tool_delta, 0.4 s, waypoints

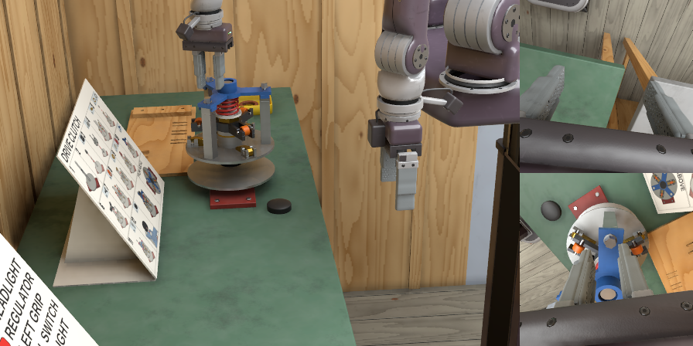R -123 587 1730, 0 100 0, -96 0 27, 29. L 198 606 1238, 0 100 0, 9 0 -100, 94. Base. Camera 856, -1 42 91, 100 3 0

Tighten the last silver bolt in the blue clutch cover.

R478480490500501397500 L500500500 B500500500
